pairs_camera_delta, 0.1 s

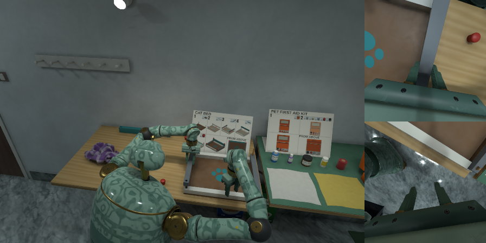R 241 342 1109, 0 86 50, 86 -26 44, 46. L 50 254 1422, -5 95 32, -99 -10 13, 29. Base. Camera 1834, 0 -86 -51

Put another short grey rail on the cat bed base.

R: position x=+0 y=+0 z=+0 | L: position x=+0 y=+15 z=+8 rotation rx=-0.1 ry=-0.1 rz=+0.0 grip=-29 | base forward=+0 left=+0 turn_left=+0.0
